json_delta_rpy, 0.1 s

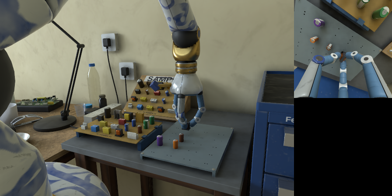R 576 -34 41, 0 0 -100, 100 1 0, 14, tips 0 -15 146, 13 8 146, -13 8 146. Base. Camera -13 -245 277, 84 49 -24, 49 -87 -5

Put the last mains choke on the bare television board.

{"arm": {"position": {"x": -2.9, "y": 12.7, "z": 10.6}, "grip": 0.00}}
